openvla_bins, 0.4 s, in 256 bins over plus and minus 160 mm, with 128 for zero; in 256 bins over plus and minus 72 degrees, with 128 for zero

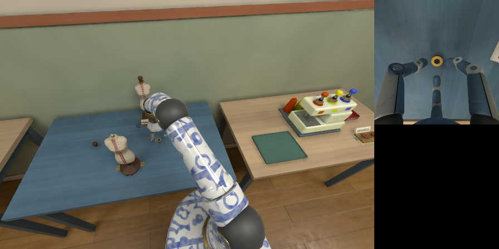R -173 72 941, 0 65 76, 35 -71 61, 43, tips 0 -29 146, 25 15 147, -25 15 147. Base. Camera 803, 0 -66 -76

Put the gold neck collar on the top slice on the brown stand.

129 143 146 128 128 128 77 128 128 128 128 128 128 128 128 128 128 128 128
